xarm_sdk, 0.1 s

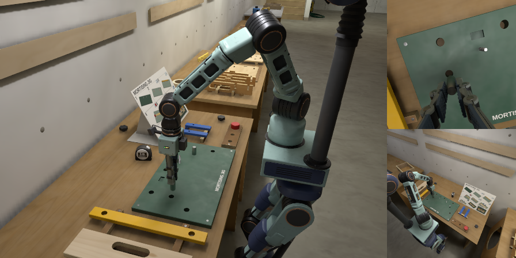R 400 256 945, -1 -1 -100, 0 -100 1, 18. Base. Camera 92 1099 1615, 24 -85 -47, -96 -28 2
arm.set_servo_cartesian([399.8, 255.9, 944.8, 179.5, 0.3, 0.0])
arm.set_gripper_position(111)
base.move(0.0, 0.0, 0.0)

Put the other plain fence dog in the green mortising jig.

arm.set_servo_cartesian([401.3, 260.1, 937.8, 180.0, 0.1, 0.0])
arm.set_gripper_position(0)
base.move(-0.2, 0.0, 0.0)
